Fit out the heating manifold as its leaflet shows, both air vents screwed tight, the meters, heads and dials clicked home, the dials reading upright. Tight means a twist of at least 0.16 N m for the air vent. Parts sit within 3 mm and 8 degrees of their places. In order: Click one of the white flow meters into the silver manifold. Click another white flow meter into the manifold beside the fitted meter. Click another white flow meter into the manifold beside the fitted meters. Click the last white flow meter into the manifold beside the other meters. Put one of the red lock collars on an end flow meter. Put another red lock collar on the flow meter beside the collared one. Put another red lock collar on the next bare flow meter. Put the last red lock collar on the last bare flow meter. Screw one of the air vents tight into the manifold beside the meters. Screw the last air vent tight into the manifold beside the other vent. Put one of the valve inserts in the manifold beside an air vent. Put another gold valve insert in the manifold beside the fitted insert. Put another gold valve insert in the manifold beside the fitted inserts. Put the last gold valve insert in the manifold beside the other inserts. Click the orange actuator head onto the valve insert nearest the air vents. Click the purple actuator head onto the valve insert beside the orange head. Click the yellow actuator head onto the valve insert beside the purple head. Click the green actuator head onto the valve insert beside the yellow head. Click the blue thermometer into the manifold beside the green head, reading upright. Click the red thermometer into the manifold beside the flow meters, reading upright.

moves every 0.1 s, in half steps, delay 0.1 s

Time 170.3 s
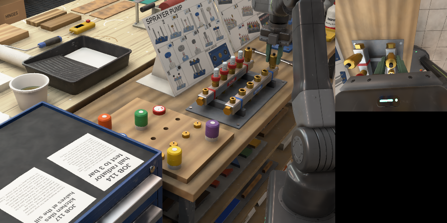C532 R600688645500600500581500441029e593592560

R501498498500610500500
R501498498502610501500
R501498498502610501500
R502498496500610500500
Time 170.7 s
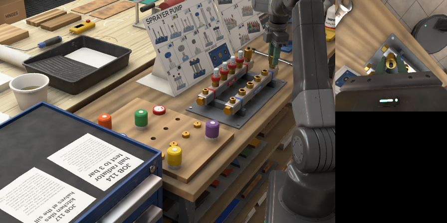C532 R600688645500600500512500401029e593592560

R502498496500612500500
R502498496500612500500
R502498496500610500500
R500498496500610500500
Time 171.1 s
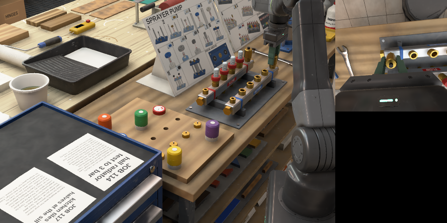C532 R600688645500600500435500424029e593592560

R500498496500610500500
R500498496500610500500
R500498496500610500500
R500498496500610500500
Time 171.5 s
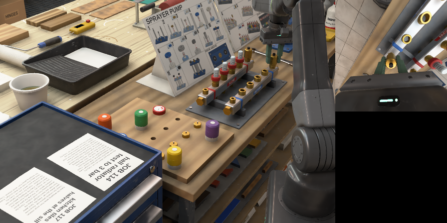C532 R600689645500600500400500496029e593593560

R500498496500610500500
R500498496500610500500
R500498496500612500500
R498498495500612500500
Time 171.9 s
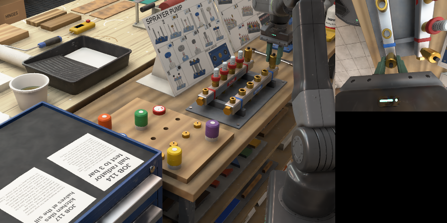C532 R600689645500600500429500570029e593592560

R498498495500610500500
R498498495500610500500
R498498495500610500500
R497498497500610500500
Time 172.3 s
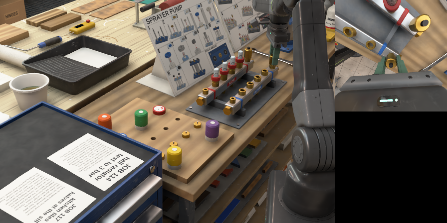C532 R600689645500600500503500600029e593592560

R497498497500610500500
R497498497500610500500
R497498497500606500500
R499498497500588500500
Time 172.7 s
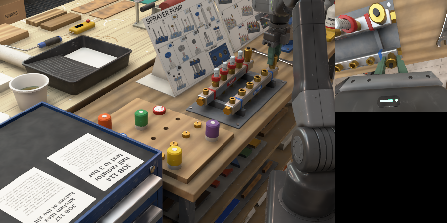C532 R600689645500600500568500573029e593592560

R499498497500564500500
R499498497500534500500
hold
hold
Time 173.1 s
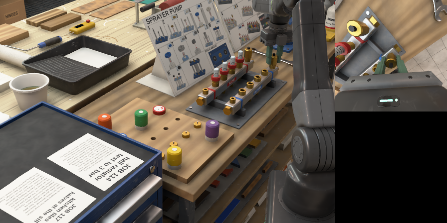C532 R600689645500600500595500533029e593592560

R499498497500500500510
hold
hold
hold
R499498497500496500500
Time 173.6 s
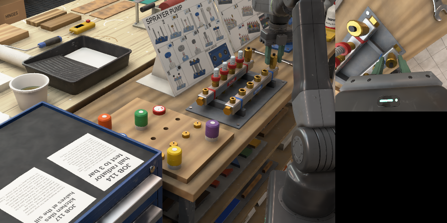C532 R600689645500600500595500532039e593592560

R501498498500478500500
R501498498500456500500
R501498498500428500500
R501500498500406500500
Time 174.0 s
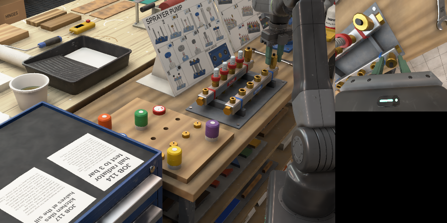C532 R600688645500600500585500553039e593592560

R500500500500396500500
R499498497500394500500
R499498497500394500500
R499498497500396500500
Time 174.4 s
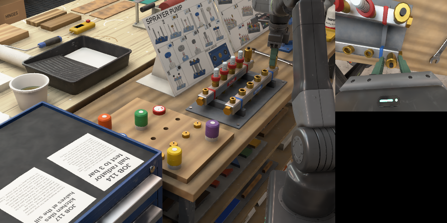C532 R600688645500600500524500597039e593592560

R500500500500396500500
R501498498500394500500
R501498498500394500500
R499498497500396500500
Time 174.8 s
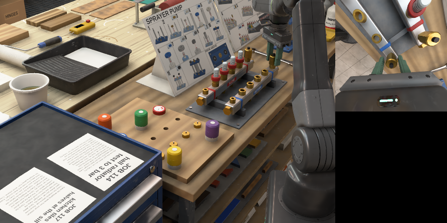C532 R600688645500600500448500586039e593592560

R499500497500396500500
R499500497500394500500
R501498498500394500500
R501498498500398500500
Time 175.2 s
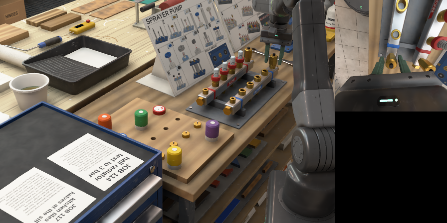C532 R600689645500600500403500524039e593592560

R501498498500416500500
R499498497501440498484
R499498497501468498500
hold
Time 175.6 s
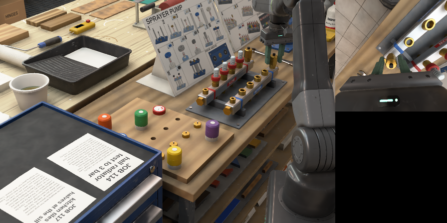C532 R600689645500600500405500470039e593592560

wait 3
R500500500500500500492
hold
hold
R499500497500522500500
